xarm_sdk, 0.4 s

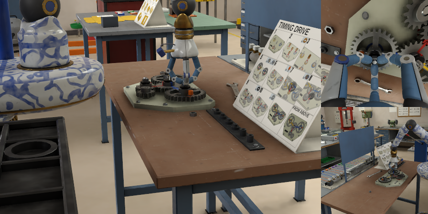R 491 55 64, 0 0 -100, 17 99 0, 14, tips 0 -15 132, 13 7 132, -12 7 132. Base. Camera 71 -1472 452, 21 94 -28, 97 -22 -3
arm.set_servo_cartesian([491.3, 54.9, 64.5, -179.9, 0.1, 170.2])
arm.set_gripper_position(81)
arm.move_thumb(0.0, -14.8, 132.2)
arm.move_index(13.0, 7.5, 132.1)
arm.move_middle(-12.5, 7.4, 132.3)
base.move(0.0, 0.0, 0.0)

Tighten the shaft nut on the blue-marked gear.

arm.set_servo_cartesian([491.5, 55.2, 63.4, -180.0, 0.2, 116.9])
arm.set_gripper_position(0)
arm.move_thumb(0.0, -11.4, 130.1)
arm.move_index(9.0, 4.5, 129.8)
arm.move_middle(-9.3, 5.3, 130.3)
base.move(0.0, -0.1, 0.0)
